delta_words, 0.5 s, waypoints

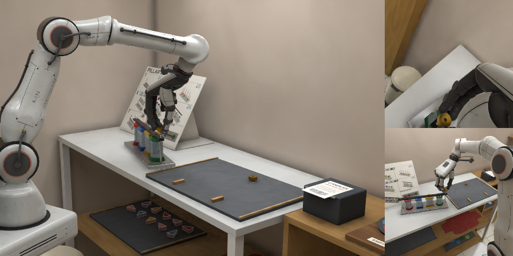R -103 403 1689, 0 100 0, -72 0 69, 19, tips 21 44 176, 33 86 178, 8 84 178, -15 60 80, -31 59 73. Base. Camera 1350, 0 24 97, 100 0 0

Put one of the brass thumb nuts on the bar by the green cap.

R down 6 away 1 tipnear 1 tipleft 1 close 15t501509498i499495498m501496498r500501500l501500500 B500500500
